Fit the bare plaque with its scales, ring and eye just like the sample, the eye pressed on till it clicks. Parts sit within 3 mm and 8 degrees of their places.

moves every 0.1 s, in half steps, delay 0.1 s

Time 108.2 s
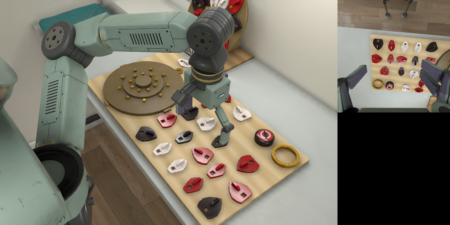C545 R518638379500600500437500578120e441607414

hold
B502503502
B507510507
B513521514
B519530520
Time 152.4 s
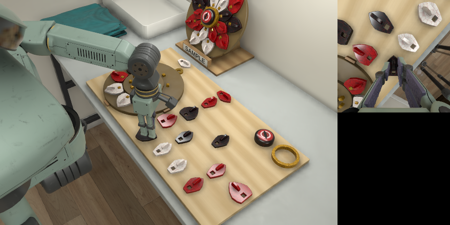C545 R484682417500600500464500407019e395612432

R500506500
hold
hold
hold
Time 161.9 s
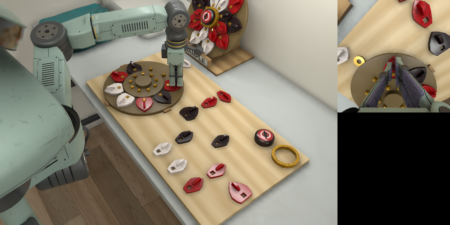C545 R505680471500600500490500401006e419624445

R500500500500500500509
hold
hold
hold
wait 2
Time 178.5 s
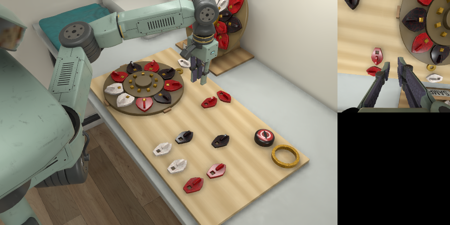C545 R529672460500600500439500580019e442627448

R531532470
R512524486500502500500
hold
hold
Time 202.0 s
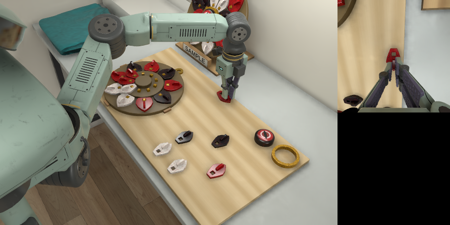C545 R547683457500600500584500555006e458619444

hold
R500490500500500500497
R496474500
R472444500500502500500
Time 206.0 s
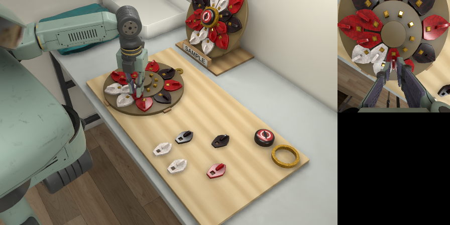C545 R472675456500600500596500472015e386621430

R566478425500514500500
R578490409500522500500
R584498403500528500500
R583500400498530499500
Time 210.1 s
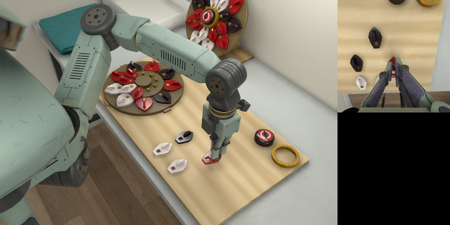C545 R527670394501600500545500411006e451612443

R424482616499582502500
R423492617501588503500
R421500618502592501500e383532499
R421502618502594501500e385528492
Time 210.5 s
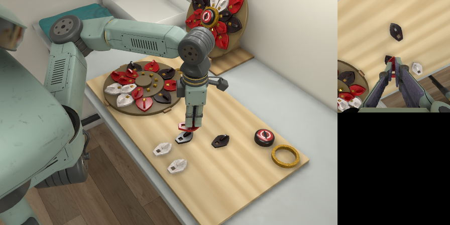C545 R511667418501600500487500401006e427622446

R421500618502592501500e400540489
R425502611501588503500e411520481
R425504614501588503500e412480468
R425504611502586501500e421462461
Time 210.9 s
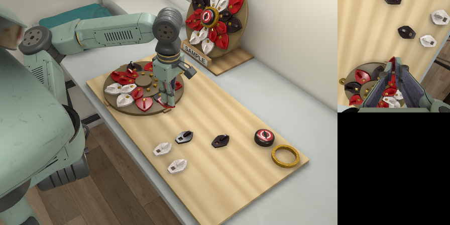C545 R495668441500600499430500429006e407625442

R434514598500570500500e438488471
R448528579500546500500e459512483
R470534548502524501500e478522494
R489526519
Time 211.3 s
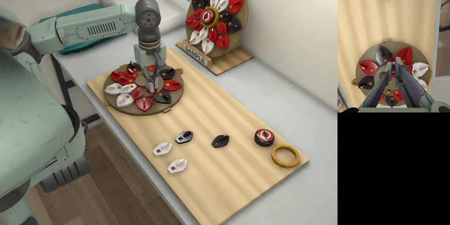C545 R484672458500600499409500458006e397626437

R499512502
R501504498
hold
hold
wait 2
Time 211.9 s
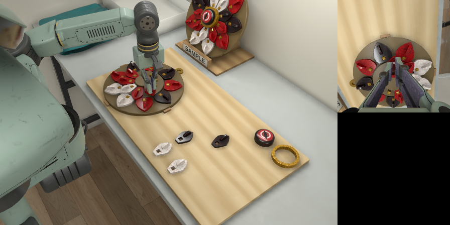C545 R484674458500600500409500459006e397626437

R500508500
R500516500
R500520500
R500518500
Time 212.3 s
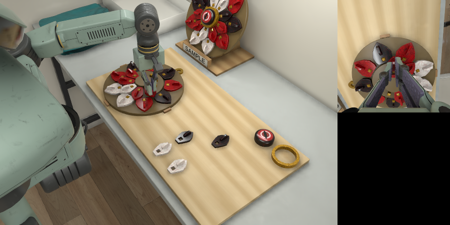C545 R484676458500600500409500459006e397628438

hold
hold
hold
R500500500500500500509
hold
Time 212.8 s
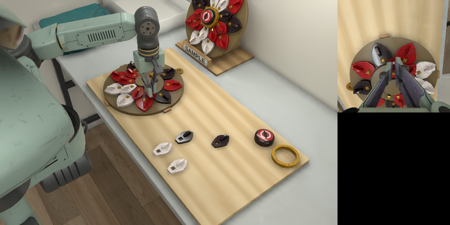C545 R484678458500600500409500459006e396628438

hold
hold
hold
hold
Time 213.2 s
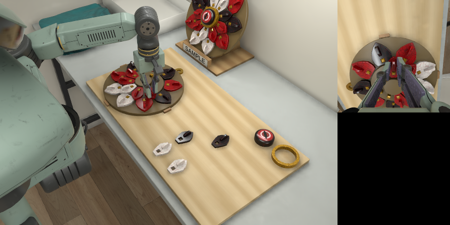C545 R484678458500600500409500459015e396628438

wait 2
R500492500
R504480498
R522468482500494500500
R545466461500484500504
R568478442500458500500
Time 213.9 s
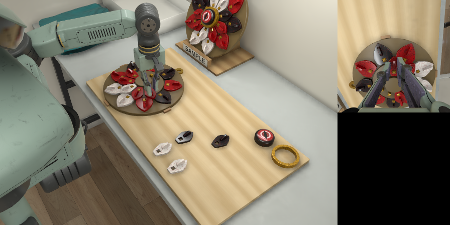C545 R487673455500600500410500456015e400624439

R580492433500432500500
R585500429500418500500
R588500426500410500500
R588500426501406498500
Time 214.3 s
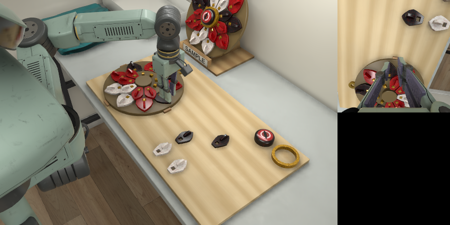C545 R503671442499600500440500420019e416616442

R587498425499404497500
R586500427499406497500e593488507
R588500426498406499500e599502508
R587504428498410499500e603514506
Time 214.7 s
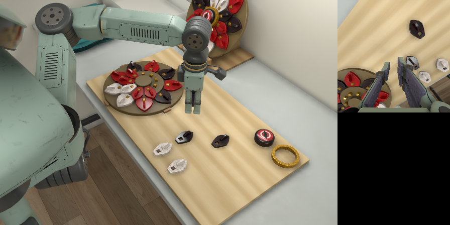C545 R521671427500600500502500400019e435612444

R585506429500414500500e599502497
R568522442501438498500
R549532459501462498500
R527532476
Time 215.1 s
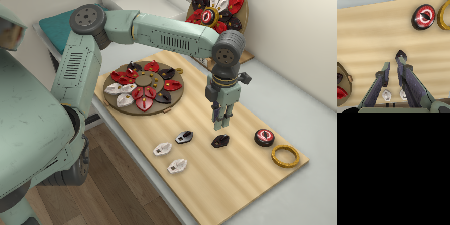C545 R536673415499600500549500413019e450612443

R509520492
R500510500
hold
R500500500500498500500
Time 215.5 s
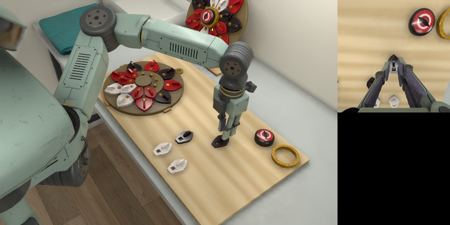C545 R539678412500600500555500417019e455613443

hold
R500500500500500500500
hold
hold
R500512500500498500500
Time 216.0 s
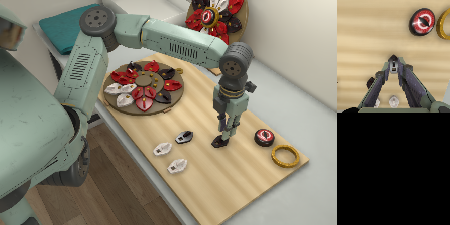C545 R540678412500600500555500417019e455613443

R500522500
R500524500500498500500
R500518500500498500487
R498512499
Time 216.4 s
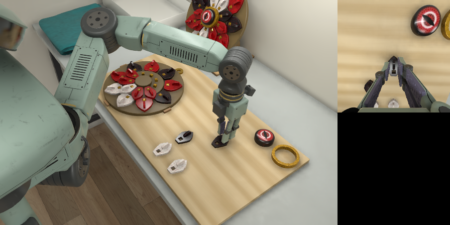C545 R540682412500600500557500418018e455614443

R500508500
hold
hold
hold
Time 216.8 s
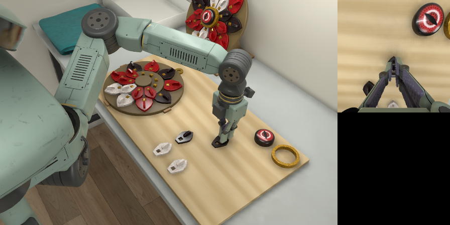C545 R539683412500600500557500418006e455615443

R500490500500500500497
R496474502500502500500
R482448520500504500500
R464428542500510500500
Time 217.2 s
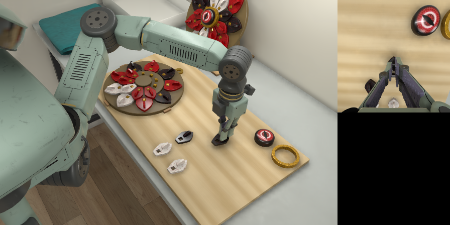C545 R538678413500600500556500417006e453613443

R442434573500528500500
R425458591500546500500
R414482605500560500500
R411494606500566500500
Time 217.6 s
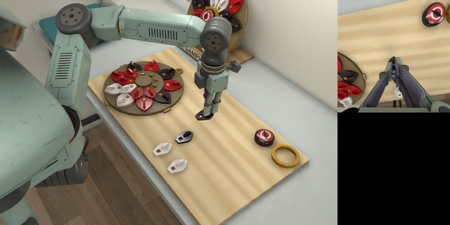C545 R524668430501600500530500405006e434613444

R410500608499570502500
R412500604501570503500
R414502605502568501500
R415506604502564501500e431522488
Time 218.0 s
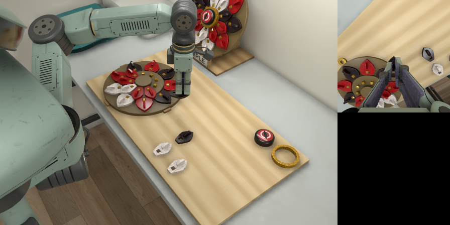C545 R505667452501600500481500402006e416621444

R427518587502550501500e446504485
R443530567502532501500e459506488
R469532538502516501500e480512495
R488524516
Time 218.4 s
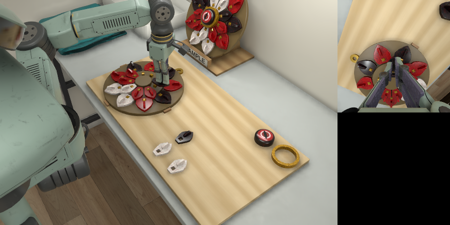C545 R493672466500600500457500410006e406623441

hold
hold
hold
R500502500
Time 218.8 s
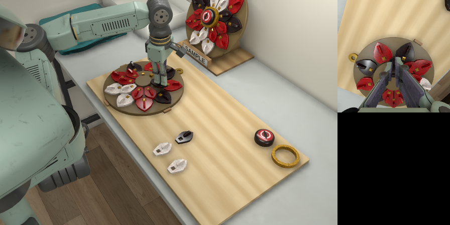C545 R493674467500600500456500410006e407624441

hold
hold
hold
R500508500
R500516500
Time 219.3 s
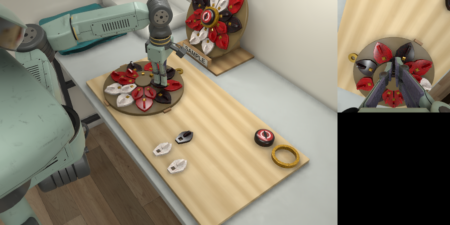C545 R493674467500600500456500410006e406624441

R499520502
R499516502
hold
R500508500
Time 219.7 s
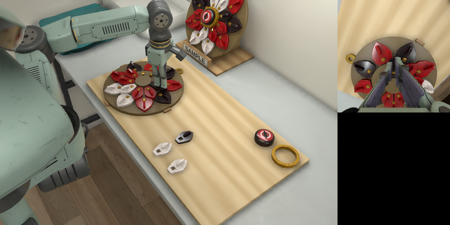C545 R492678467500600500456500410006e406626442

hold
hold
R500500500500500500509
hold
hold
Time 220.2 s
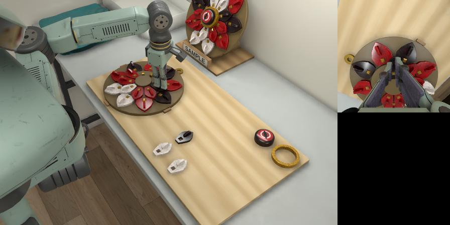C545 R492678467500600500456500410009e406626442

hold
hold
hold
R500488500
R501476494500498500500
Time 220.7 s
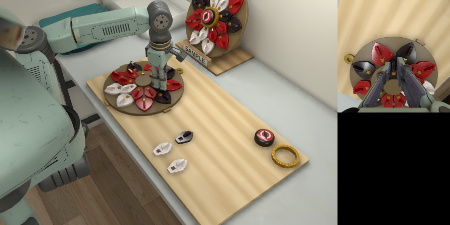C545 R492677467500600500456500410015e406626442

R507468460500494500500
R515468418500486500504
R520478385500468500500
R521492367498450499500
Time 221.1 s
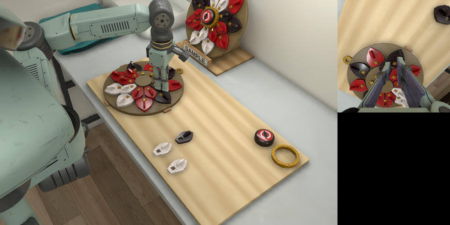C545 R495671456500600501463501407017e406622441

R523500359498438499500
R525500355497434501500
R523500359497434501500e541460501
R523500359498434499500e555478509
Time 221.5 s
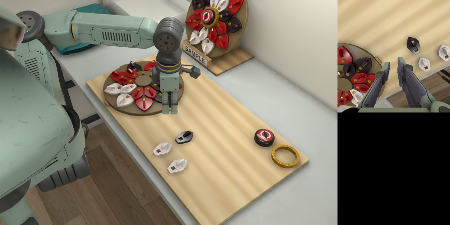C545 R500671423500600501512501401019e412611439

R522502361498434499500e572500519
R524506362498438499500e591510522
R519520382497454501500e592518521
R515532409497472501500e575510513
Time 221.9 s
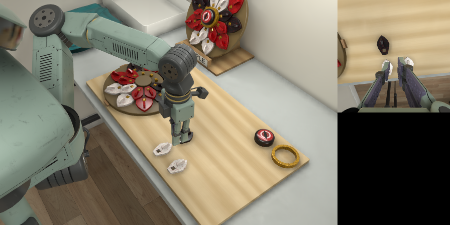C545 R505673396500600501551501414019e429612443

R508532449498486499500e545506505
R505522480e516506504
R502512497e500508504
Re497502501
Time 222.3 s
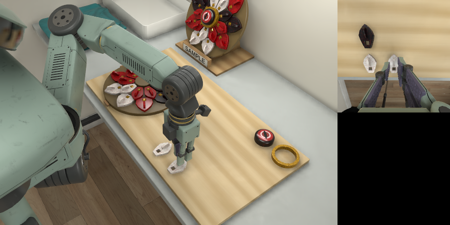C545 R506678389500600501556501417019e435613444

hold
R500500500
hold
hold
R500512500
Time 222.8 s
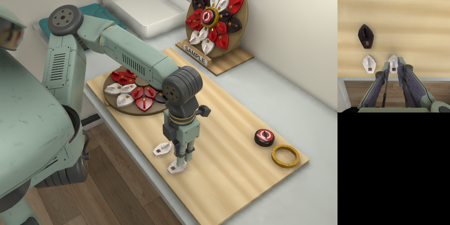C545 R506678389500600500556500417019e435612444

R500524500
R501524498
R500518500500500500487
R500512500
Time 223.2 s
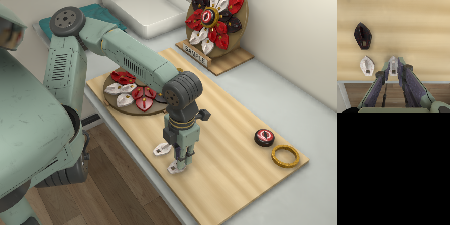C545 R506682389500600500556500417018e436614445

hold
R500502500
hold
hold
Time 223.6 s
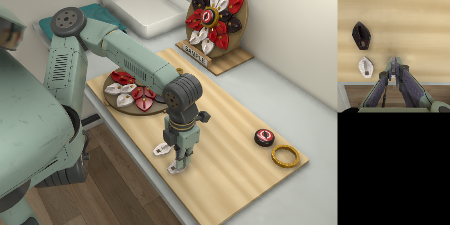C545 R506683389500600500556500417006e436614445

R500490500500500500497
R500474504
R497446529
R493426561500502500500
R488436597498508499500
